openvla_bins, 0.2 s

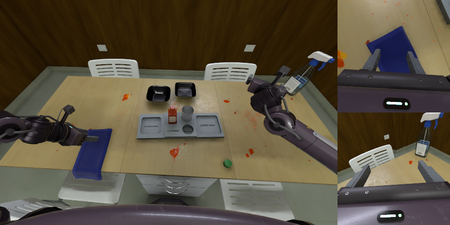R 415 -132 597, 51 -46 73, 85 42 -33, 110. L -348 100 614, 24 23 94, 86 40 -31, 60. Base. Camera 611, 0 -62 -79

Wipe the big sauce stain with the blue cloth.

128 128 128 128 128 128 255 130 134 141 123 122 126 139 128 128 128
